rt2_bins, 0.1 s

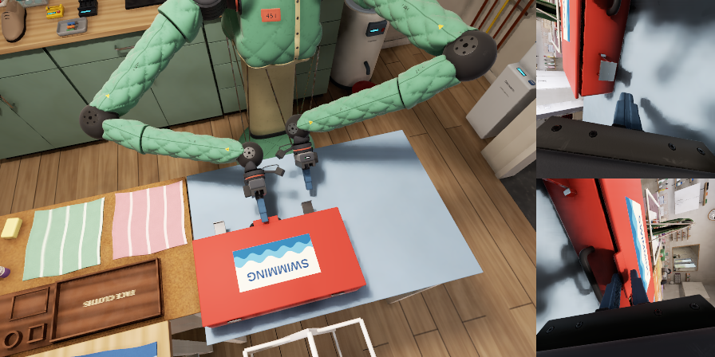R 760 -217 928, 92 1 -38, 38 0 92, 17. L 660 -36 880, 79 0 -61, -61 0 -79, 0. Base. Camera 1119 -261 1836, -48 9 -87, 23 97 -3

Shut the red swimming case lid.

0 128 128 125 128 128 128 215 128 128 128 128 128 128 255 128 128 128
